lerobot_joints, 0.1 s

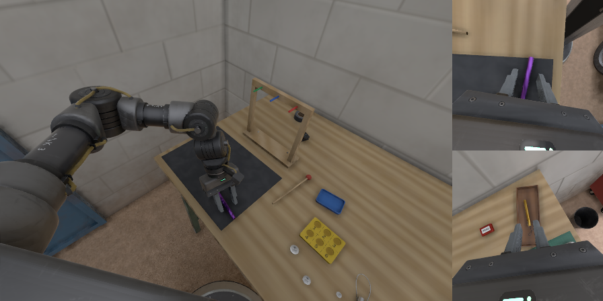R joints 86 120 -87 82 -55 -7 -77, 178 -898 168, 35 -47 -81, -80 -60 0, 24. L joints 79 22 -94 106 -70 8 36, 396 67 30, -32 -29 -90, -67 74 0, 40. Torso joints 727. Camera 127 15 597, 64 13 -75, 20 -98 0
{"right_j1.pos": 85.6, "right_j2.pos": 120.0, "right_j3.pos": -87.3, "right_j4.pos": 81.9, "right_j5.pos": -54.5, "right_j6.pos": -6.8, "right_j7.pos": -76.6, "right_grip.pos": 22, "left_j1.pos": 78.9, "left_j2.pos": 22.4, "left_j3.pos": -94.0, "left_j4.pos": 106.5, "left_j5.pos": -70.3, "left_j6.pos": 8.4, "left_j7.pos": 35.8, "left_grip.pos": 36, "t1.pos": 727.3}

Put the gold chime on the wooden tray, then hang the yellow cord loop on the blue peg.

{"right_j1.pos": 85.6, "right_j2.pos": 120.0, "right_j3.pos": -87.4, "right_j4.pos": 82.0, "right_j5.pos": -54.5, "right_j6.pos": -6.8, "right_j7.pos": -76.6, "right_grip.pos": 22, "left_j1.pos": 78.3, "left_j2.pos": 22.3, "left_j3.pos": -95.4, "left_j4.pos": 105.7, "left_j5.pos": -68.9, "left_j6.pos": 7.6, "left_j7.pos": 34.8, "left_grip.pos": 36, "t1.pos": 727.4}
